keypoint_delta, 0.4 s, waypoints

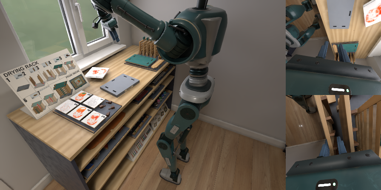R 243 540 1497, -12 97 -21, -86 0 50, 24. L -170 296 970, 27 94 20, -60 0 80, 34. Base. Camera 654, -1 60 80, 100 2 0

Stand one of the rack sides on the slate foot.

R500496500480501512520501488 L500500500500500500500500500 B500500500
